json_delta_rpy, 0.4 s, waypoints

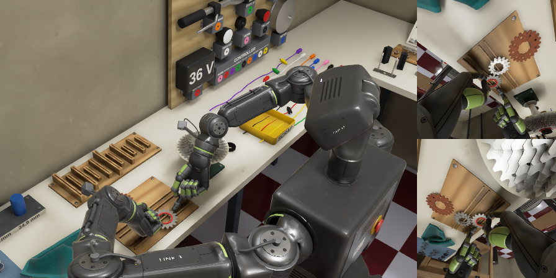R 427 66 90, -3 98 -21, -13 -21 -97, 0, tips 33 78 95, 30 113 121, 5 41 64, -10 37 59, -22 37 54. L 426 121 90, -3 -98 -21, 11 -21 97, 0, tips 32 -78 94, 29 -112 121, 5 -40 64, -10 -37 59, -22 -38 55. Base. Camera -211 768 1067, 47 -62 -63, -77 -64 5

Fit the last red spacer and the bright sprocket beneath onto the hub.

{"right": {"position": {"x": 0.3, "y": 0.8, "z": 26.8}, "rotation": {"roll": 0.7, "pitch": -0.1, "yaw": 0.0}, "thumb": {"thumb_x": -0.2, "thumb_y": 0.1, "thumb_z": -0.4}, "index": {"index_x": -1.1, "index_y": -6.1, "index_z": 2.0}, "middle": {"middle_x": 0.0, "middle_y": -0.8, "middle_z": -0.1}, "ring": {"ring_x": -0.2, "ring_y": 0.2, "ring_z": 0.6}, "little": {"little_x": 0.2, "little_y": 0.0, "little_z": -0.1}}, "left": {"position": {"x": -0.8, "y": -1.6, "z": 26.3}, "rotation": {"roll": -0.5, "pitch": 0.0, "yaw": -0.1}, "thumb": {"thumb_x": -0.1, "thumb_y": 0.1, "thumb_z": 0.0}, "index": {"index_x": -0.9, "index_y": 6.0, "index_z": 2.3}, "middle": {"middle_x": 0.0, "middle_y": 0.1, "middle_z": 0.8}, "ring": {"ring_x": 0.1, "ring_y": -0.3, "ring_z": 0.4}, "little": {"little_x": 0.4, "little_y": 0.5, "little_z": 0.5}}}
